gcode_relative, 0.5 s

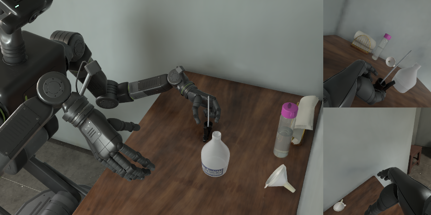R 548 -176 375, 53 55 -65, 63 -76 -13, 96, tips 15 -12 123, 21 106 124, 4 106 125, -13 107 122, -28 104 102. L 541 312 54, 36 -87 -35, -93 -35 -10, 31, tips 15 -15 124, 15 -79 125, 6 -44 74, -10 -40 67, -22 -39 60. Camera 864 -711 990, -34 69 -63, 91 41 -4

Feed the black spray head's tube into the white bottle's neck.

T2 G91 G1 X4.3 Y-11.1 Z-5.9 A0.0 B0.0 C0.0 S31.5
